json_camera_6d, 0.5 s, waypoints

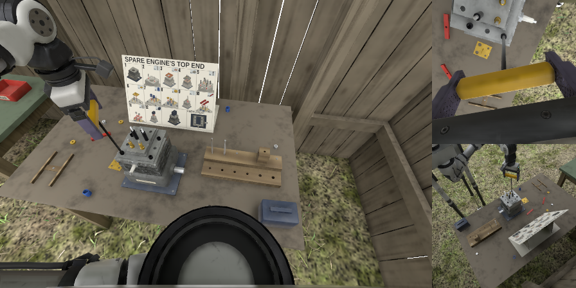R -303 -63 478, 1 59 81, 36 75 -55, 99. Base. Head 0 54. Camera 693, 0 -59 -81
{"arm": {"position": [-0.303, -0.063, 0.478], "rotation": [0.934, -0.294, 0.203, 0.357, 0.753, -0.552], "gripper": 0.099}, "base": [0.000, 0.000, 0.000], "head": [0.000, 0.944]}

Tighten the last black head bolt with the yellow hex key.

{"arm": {"position": [-0.304, -0.062, 0.479], "rotation": [0.644, 0.617, -0.453, -0.765, 0.525, -0.373], "gripper": 0.089}, "base": [0.000, 0.000, 0.000], "head": [-0.005, 0.944]}
